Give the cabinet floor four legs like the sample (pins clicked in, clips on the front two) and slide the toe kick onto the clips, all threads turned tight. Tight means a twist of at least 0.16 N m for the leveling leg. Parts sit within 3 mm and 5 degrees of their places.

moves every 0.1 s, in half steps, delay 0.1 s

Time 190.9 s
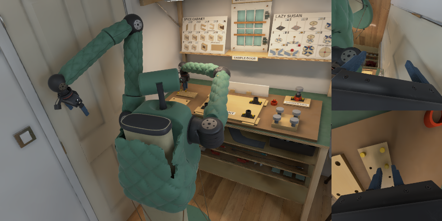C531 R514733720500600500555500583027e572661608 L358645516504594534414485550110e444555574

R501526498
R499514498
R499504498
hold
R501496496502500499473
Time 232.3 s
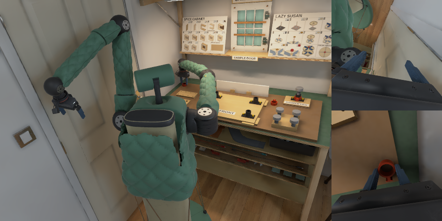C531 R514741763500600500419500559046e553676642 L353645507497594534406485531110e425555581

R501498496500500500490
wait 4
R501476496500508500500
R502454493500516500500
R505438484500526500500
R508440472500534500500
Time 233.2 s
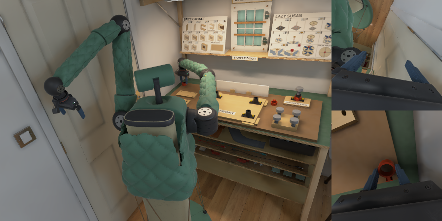C531 R514737762500600500422500563046e553674642 L353645507497594534406485531110e425555581

R513452460500540500500
R514466450501540502500
R518478442501540502500
R519488438498540501500
R516492436498540501500e556482477
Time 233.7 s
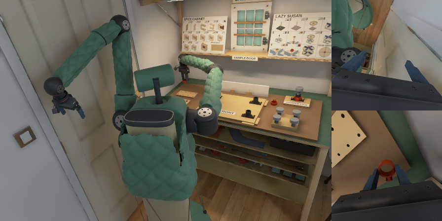C531 R516727752500600501447499585046e569665636 L353645507497594534406485531110e425555581

R516492436500540500500
R519492438500540500500
R517492438498540501500
R517494438498540501500
R517492438500540500500
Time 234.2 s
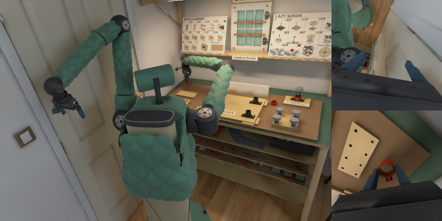C531 R520726737500600500481500598046e586658628 L353645507497594534406485531110e425555581

R517492438501540502500
R518492436501540502500
R517494438498540501500
R517492438498540501500e535482472
R515492439500540500500e534482473
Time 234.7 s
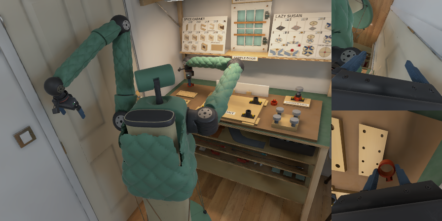C531 R525725721500600500518500598046e599654620 L353645507497594534406485531110e425555581

R517492438500540500500
R515492439498540501500
R517492438498540501500
R515492439500540500500
R515492439500538500500
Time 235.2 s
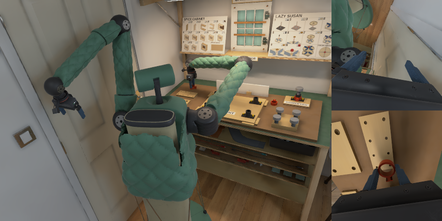C531 R529723706500600500552500586046e610649610 L353645507497594534406485531110e425555582

R515494439500540500500
R515494439498540501500e526484469
R515492441498540501500
R517490438500540500500
R515494439499540498500
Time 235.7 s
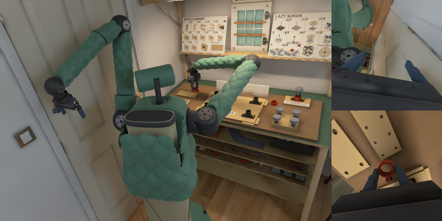C531 R533722689499600500581500559046e621643598 L353645507497594534406485531110e425555582

R515492439499540498500
R513492440500540500500
R515492439500540500500
R515494439498540501500
R515494439498540501500e524488463
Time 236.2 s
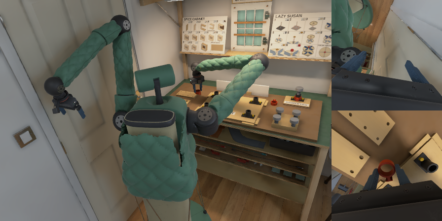C531 R538721673500600500596500527046e628640588 L353645507497594534406485531110e425555582

R515492439500540500500
R513492440500538500500
R515492439500540500500
R513492440498540501500
R513492440498540499500
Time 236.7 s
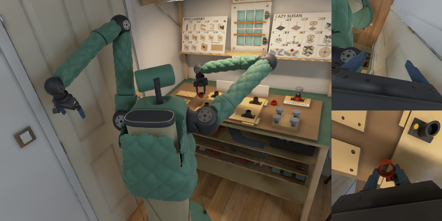C531 R542720658500600501600500491046e635637576 L353645507497594534406485531110e425555582

R512494438499540498500e521488458
R515494439500540500500
R515494439500540500500
R513498441498536501500
R512504444500532500500
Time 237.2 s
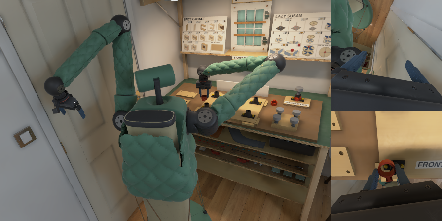C531 R545719644500600500592501460046e640636566 L353645507497594534406485531110e425555582

R507512460500518500500
R503514476
R500510492
hold
R498498499499500498500
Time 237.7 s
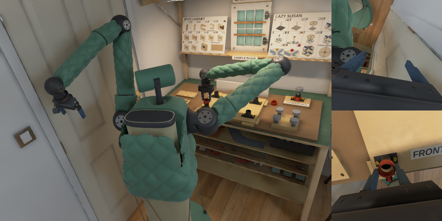C531 R548722635499600500585501447046e644638560 L354645507497594534406485531110e425555582

hold
hold
hold
hold
hold
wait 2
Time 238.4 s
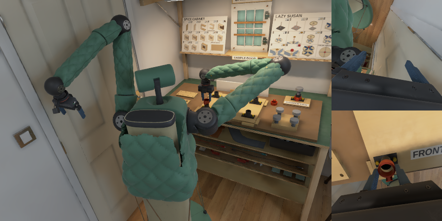C531 R548722635500600500585500447046e644638560 L354645507497594534406485531110e425555582

R494498500
hold
hold
hold
R496506501e497502509
R496516501e495502512
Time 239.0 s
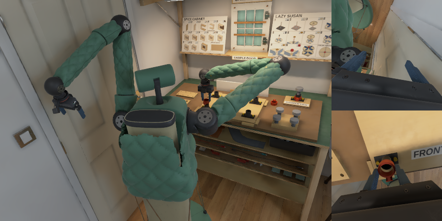C531 R547722635500600500585500447046e644637561 L353645507497594534406485531110e425555582

R496518501
R498514501
R498506499
hold
hold
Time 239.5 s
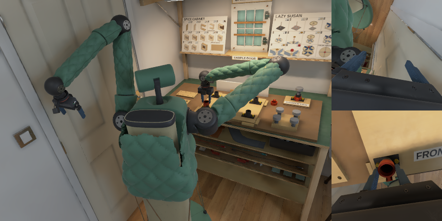C531 R547727636500600500585500447046e643638562 L354645507497594534406485531110e425555582

hold
R498514499
R498530499
R498534499
R498528499
R498528499
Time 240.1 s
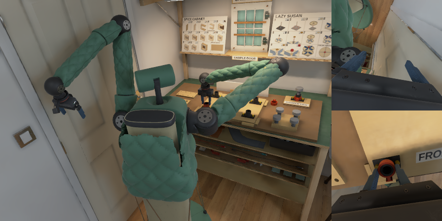C531 R547730636500600500585500447046e643640564 L354645507497594534406485531110e425555582

R498524499
R498506499
hold
hold
R498498499500500500513
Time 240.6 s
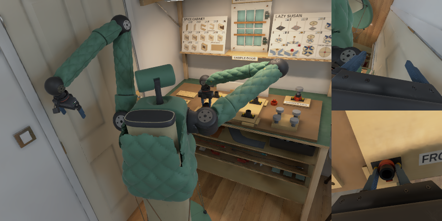C531 R547735636500600500585500447046e643642565 L354645507497594534406485531110e425555582

hold
hold
hold
R498484499500500500504e496490501
R498462499
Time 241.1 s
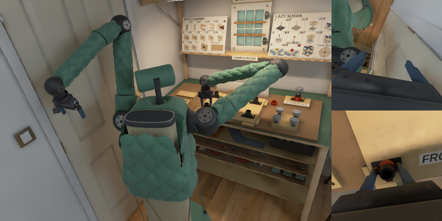C531 R547735636500600500585500447059e643643565 L354645507497594534406485531110e425555582

R498444499
R498440499
R498448499
R498462499
R498478499
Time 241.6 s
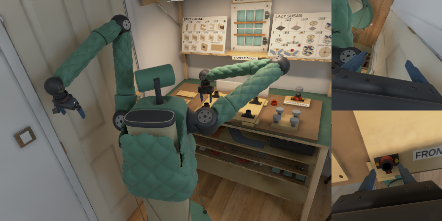C531 R547723636500600500585500447063e643637561 L353645507497594534406485531110e425555582

hold
hold
hold
B499499496
B495494483
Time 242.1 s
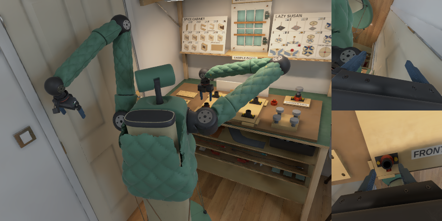C531 R547721636500600500585500447063e643637561 L354645507497594534406485531110e425555582

B490488465
B485483450
B481480438
B479478434
B479478434
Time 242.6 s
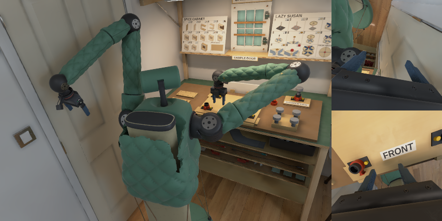C531 R571721612500600500575500434063e653637529 L360645516502594535412485546110e439555579

B482481443
B488486458
B493491474
R495498506
hold
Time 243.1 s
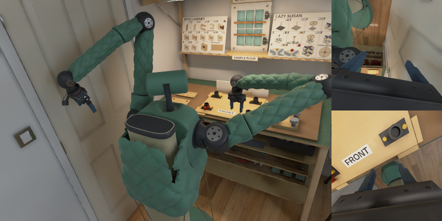C531 R591721586500600500564500423063e660637486 L368645523507594534420485559110e458555573

hold
hold
hold
R523498508500492500500
R547502525500482500500 L496500501
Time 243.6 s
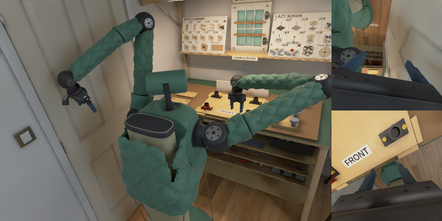C531 R592721586500600500565500424063e660637485 L368645523507594534420485559110e459555572

R575506540500472500500
R589506546500466500500e508522498
R601506549500464500500e506518500
R601504549501464498500
R598504545501464498500
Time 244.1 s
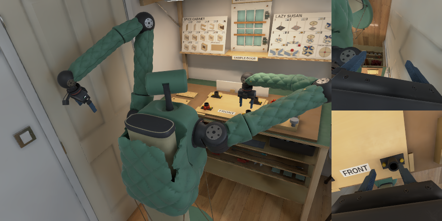C531 R614723597499600500583501444063e662642484 L368645523507594534420485558110e459555573

R598504547501462498500
R596506548502464499500
R599506549502464499500e502518527
R598506547499464498500e499512532
R598504547499464498500e499516538
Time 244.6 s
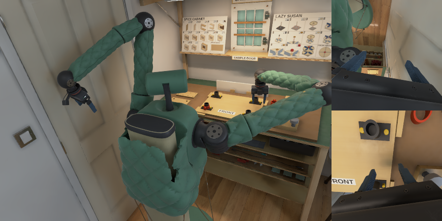C531 R640726610499600500597501474063e663648487 L368645523507594534420485559110e458555573

R598504547501464498500e498518542
R599504549502464499500
R591508545502464499500
R586512543501466498500
R566522532501474498500
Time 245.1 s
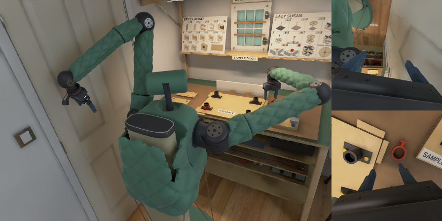C531 R666728622499600500600501506063e663652496 L368645523507594534420485559110e458555572

R545532524501482498500
R522532512501490498500
R506522505
R498510501
R496500499500500500500
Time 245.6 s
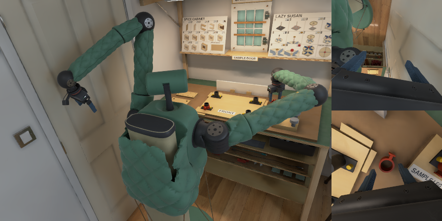C531 R675736626500600500598500518063e663657502 L368645523507594534420485559110e458555572

R496496499
hold
hold
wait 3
R499494496
hold
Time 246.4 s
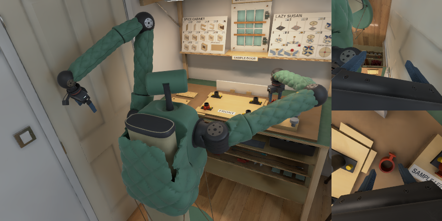C531 R675736626500600500598500518063e663658502 L368645523507594534420485558110e458555572

hold
hold
R499510502e497504518
R499522504
R497524503
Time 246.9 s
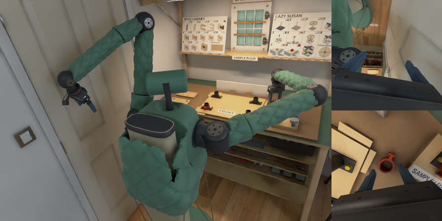C531 R675737626500600500598500518063e663657502 L368645523507594534420485558110e458555572

R498516501
R498506499
hold
hold
R498496501500500500460
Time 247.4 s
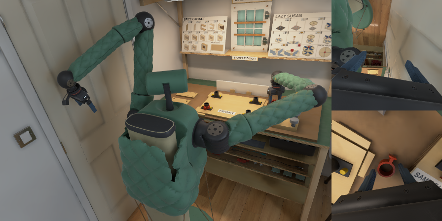C531 R675741626500600500598500518063e663659503 L368645523507594534420485558110e458555572

R498496501500500500460
R498496499500500500460
R498496499500500500460
R498496499500500500490
R496496499500500500490
R498496499500500500490
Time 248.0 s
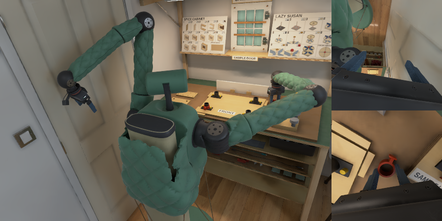C531 R675741626500600500598500518045e663659503 L368645523507594534420485558110e458555572

hold
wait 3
R496480499499494498500
R496464499499486498500
R496456499500474500500
R495458497500466500500
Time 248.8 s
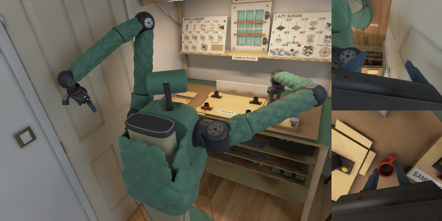C531 R675738626500600500598500522045e663658503 L368645523507594534420485558110e458555572

R493460496500462500500
R490462495500460500500
R486466494500460500500e498492499
R480468489500460500500e498488499
R475472487500460500500
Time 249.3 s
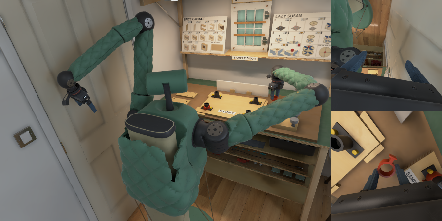C531 R673728625500600500583500556045e663655500 L368645523507594534420485558110e458555572

R473476485500460500500
R470482484500460500500
R469486482500460500500
R468490483500462500500
R465492481500460500500
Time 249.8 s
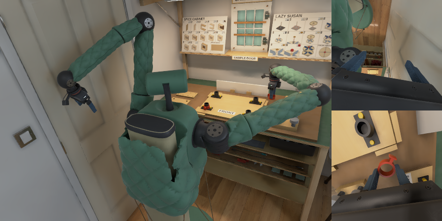C531 R667724622500600500560500580045e663654496 L368645523507594534420485558110e458555572

R465494481498460501500
R465494481498460501500e501500496
R468494483500462500500
R468492483500462500500
R467494481500460500500
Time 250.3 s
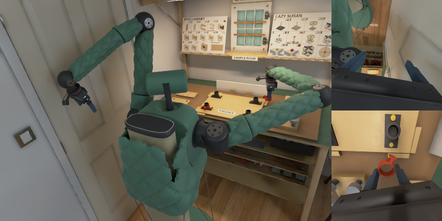C531 R659723617500600500529500596045e664654492 L368645523507594534420485558110e458555572

R467492481500460500500
R468492483500460500500
R466492483500460500500e501500496
R466494483500460500500e501500496
R465494481500460500500e501502496
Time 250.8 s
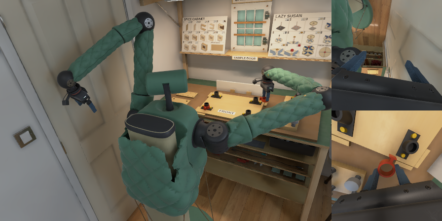C531 R651722613500600500493500600045e665655488 L368645523507594534420485558110e458555572

R467492481500460500500e501502496
R467492481500462500500
R468492483500462500500
R468494483498460501500
R468494483498460501500
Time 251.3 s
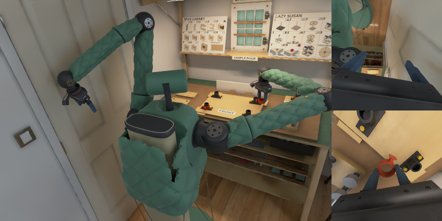C531 R643721608500600501458500591045e665655484 L368645523507594534420485558110e458555572

R466494483500460500500
R465492481500460500500
R467492481500460500500e501502496
R467494481500460500500e499498498
R468494483500460500500
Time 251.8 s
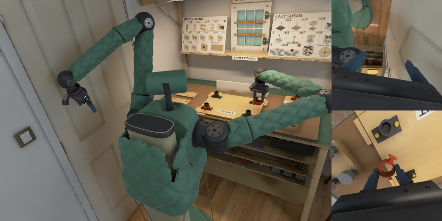C531 R634720603500600500426500568045e665655482 L368645523507594534420485558110e458555573

R466492483500460500500
R468492483500460500500
R467494481500460500500
R467494481500460500500
R465494481500460500500e499496498
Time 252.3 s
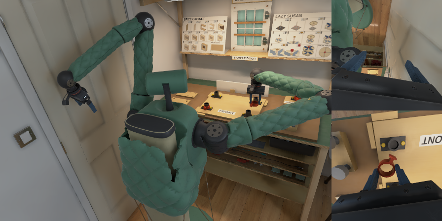C531 R626720599500600500407500537045e666656479 L368645523507594534420485558110e458555573

R466494483500460500500e499494498
R468494483500462500500e500502500
R468496483498462501500
R467502481498464501500
R468506483500470500500
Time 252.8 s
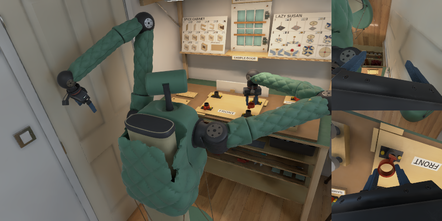C531 R619719595500600500400500505045e666656478 L367645523507594534420485558110e458555573

R475510487500482500500
R483514491
R490510495
hold
hold
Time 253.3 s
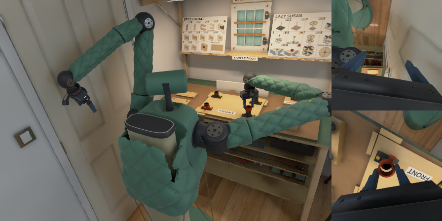C531 R614722592500600500400500491045e666658478 L368645523507594534420485558110e458555573

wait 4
R498506501502498499500
R498516501502496499500
R498518499
R498514499
R498506501
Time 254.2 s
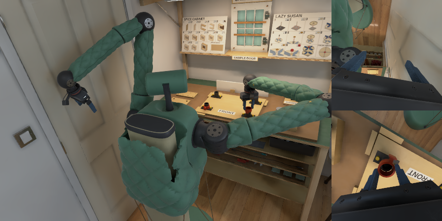C531 R614726592500600501401500489045e666660478 L368645523507594534420485558110e458555573

Re499494504
hold
R498496499
R498500499
R498514499
